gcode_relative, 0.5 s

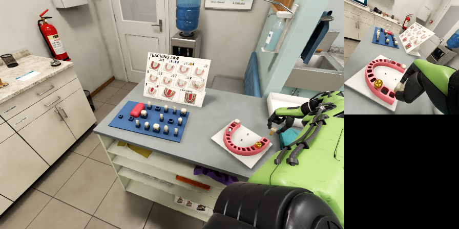R 166 -739 129, 1 15 -99, 100 -2 0, 12, tips 15 28 124, 15 65 125, 7 44 68, -10 41 61. Base. Head -42 42. Camera 112 -56 664, 55 -50 -67, -67 -74 0

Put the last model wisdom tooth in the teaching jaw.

G91 G1 X4.6 Y0.8 Z-37.3 A-3.5 B0.0 C0.0 S0.0
